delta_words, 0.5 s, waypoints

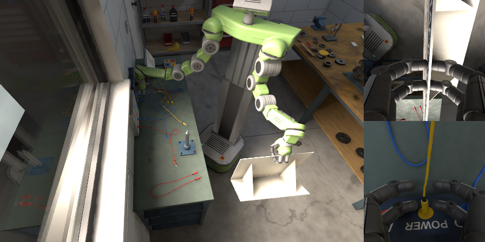R -349 1195 1264, -5 100 -1, 7 0 -100, 23, tips 19 -19 131, 18 20 130, -18 20 130, -18 -19 130. L 530 1009 546, 0 100 -1, 10 -1 -100, 0, tips 18 13 129, 18 -2 128, -18 -2 129, -18 13 129. Base. Camera 1250, -1 78 63, 100 1 0

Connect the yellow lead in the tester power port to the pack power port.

R right 81 up 46 near 3 ccw 9 close 1t500500500i500500500m500500500 L up 1 tipaway 0t500490493i500517485m500517485r500482488 B500500500
